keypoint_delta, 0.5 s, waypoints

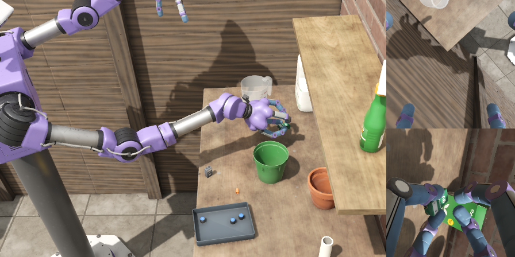R 254 1151 1304, 81 55 23, 56 -59 -58, 26, tips 0 -27 178, 20 0 174, 0 18 174, -28 2 177. L -96 747 1571, 26 97 1, -5 2 -100, 195, tips 0 110 179, 110 0 179, 0 -110 179, -110 0 179. Camera 1268, -6 66 75, 100 9 0

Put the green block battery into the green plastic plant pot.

R502413424467536467456561483t500506498i500500500m500500500r507492497 L500500500
